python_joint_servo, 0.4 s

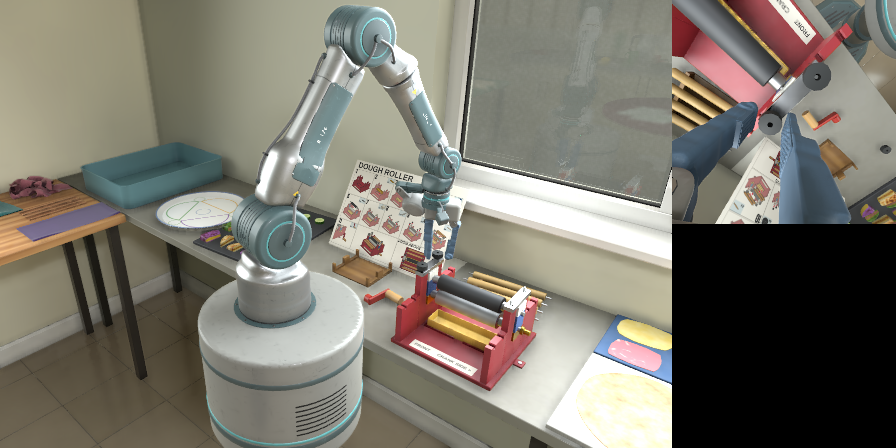R joints 88 25 121 0 33 -43, 47 -450 191, 0 0 -100, 72 70 0, 34. Torso joints 253. Base. Camera -828 380 838, 77 -48 -43, -53 -85 0
arm.servo_j([1.537, 0.437, 2.119, 0.009, 0.582, -0.747])
arm.gripper.move(0.034)
torso.move(0.253)
base.move(0.000, 0.000, 0.000)

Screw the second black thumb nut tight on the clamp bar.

arm.servo_j([1.568, 0.431, 2.132, 0.008, 0.581, -1.737])
